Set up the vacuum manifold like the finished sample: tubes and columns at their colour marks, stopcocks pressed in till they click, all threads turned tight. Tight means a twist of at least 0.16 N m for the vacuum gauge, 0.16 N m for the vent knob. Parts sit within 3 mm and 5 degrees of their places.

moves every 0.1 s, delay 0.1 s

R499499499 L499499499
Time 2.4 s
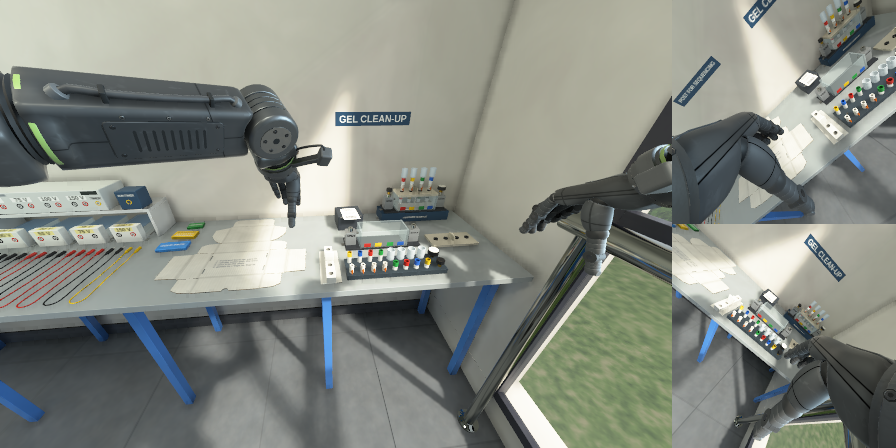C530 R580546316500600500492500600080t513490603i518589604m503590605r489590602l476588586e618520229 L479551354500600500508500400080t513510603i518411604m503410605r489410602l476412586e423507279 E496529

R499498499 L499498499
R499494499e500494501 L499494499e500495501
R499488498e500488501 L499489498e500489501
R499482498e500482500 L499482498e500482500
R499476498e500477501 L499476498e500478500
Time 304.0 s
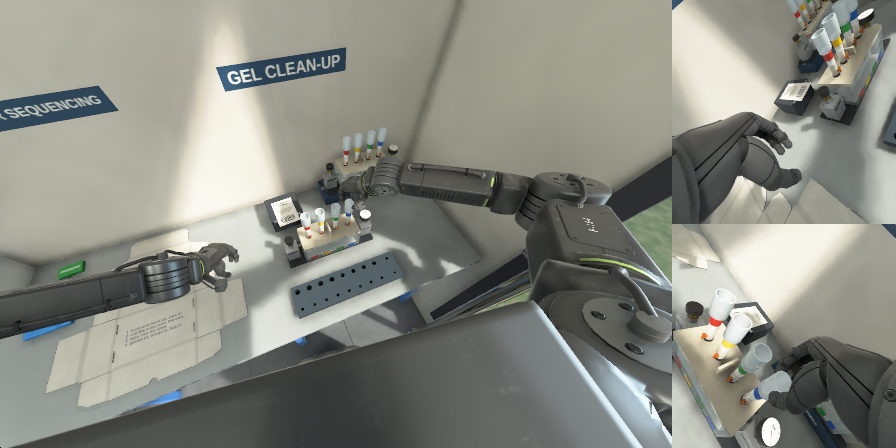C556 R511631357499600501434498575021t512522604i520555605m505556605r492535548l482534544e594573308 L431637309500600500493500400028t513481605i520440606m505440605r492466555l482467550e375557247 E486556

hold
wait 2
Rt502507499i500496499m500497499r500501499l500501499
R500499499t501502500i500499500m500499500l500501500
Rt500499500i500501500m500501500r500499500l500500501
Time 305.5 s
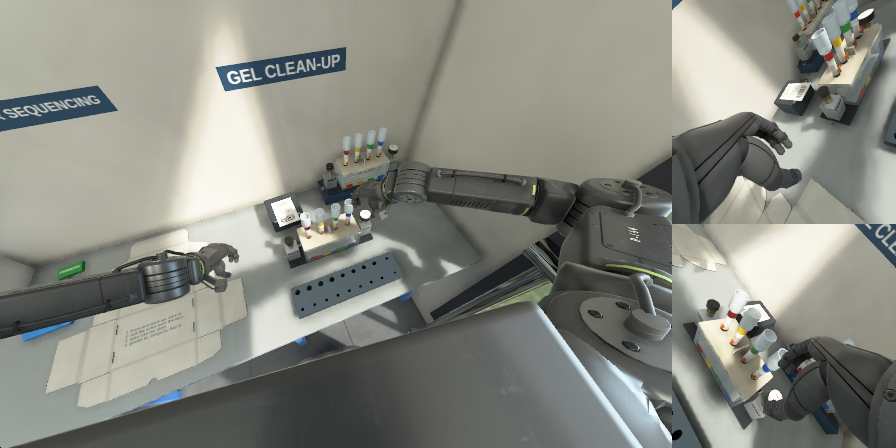C556 R524628344499600501434499575048t512509604i520570606m505570605r492533553l482532548e609567295 L431637308500600500493500400028t513481605i520440606m505440605r492466555l482467550e375557247 E486556

R525525473t501499500r500500502
R516523483l500500501
R507516492
R503508496l500500501
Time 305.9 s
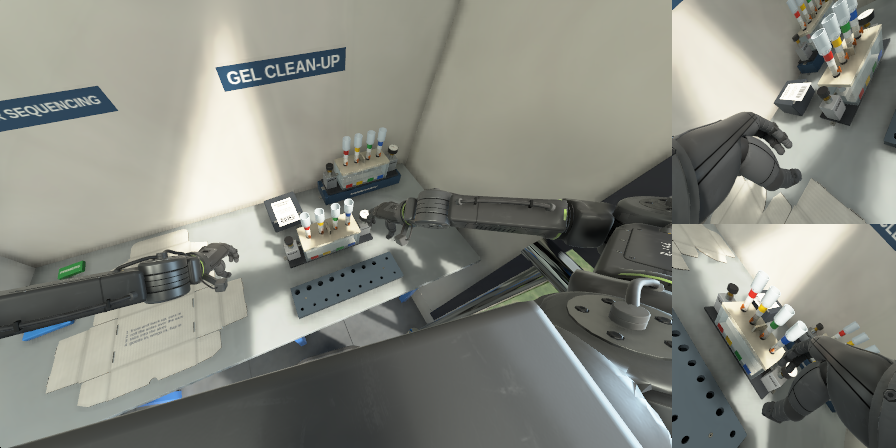C556 R532635336499600501434499575049t513508604i520571606m505570605r492533555l482532549e613567289 L431637309500600500493500400028t513481605i520440606m505440605r492466555l482467550e375557247 E486556

hold
hold
hold
hold
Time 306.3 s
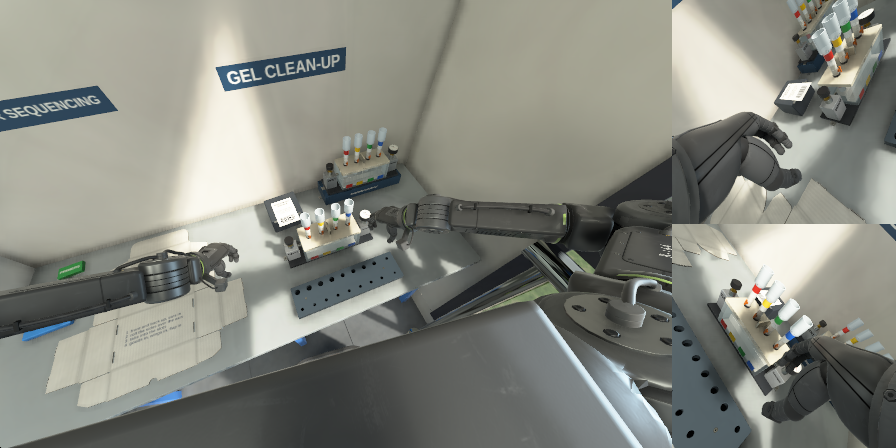C556 R533638335500600500434500575050t513508604i520571606m505570605r492534555l482532550e614567288 L431637309500600500493500400028t513481605i520440606m505440605r492466555l482467550e375557247 E486556

hold
hold
hold
hold
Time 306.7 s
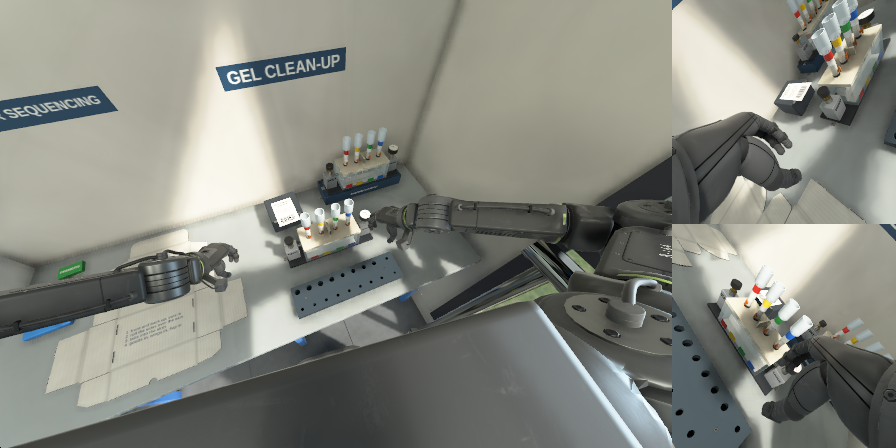C556 R533638335500600500434500575050t513508604i520571606m505570605r492534555l482532550e614567288 L431637309500600500493500400028t513481605i520440606m505440605r492466555l482467550e375557247 E486556

hold
hold
hold
hold
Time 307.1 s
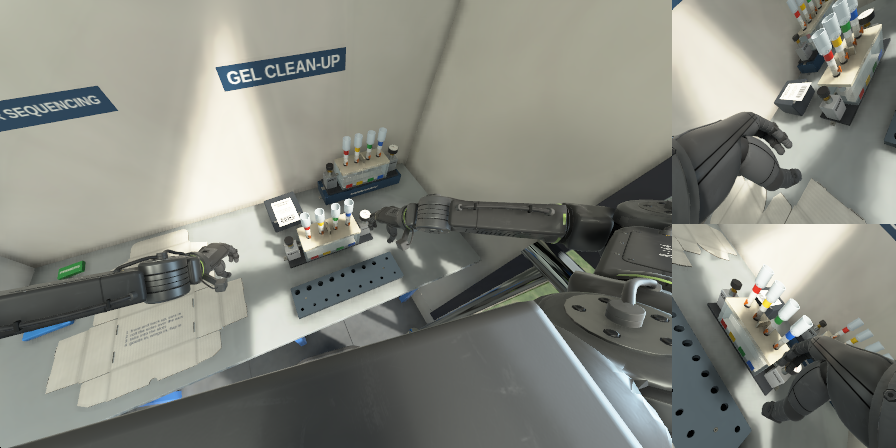C556 R533638335500600500434500575050t513508604i520571606m505570605r492534555l482532550e614567288 L431637309500600500493500400028t513481605i520440606m505440605r492466555l482467550e375557247 E486556

done
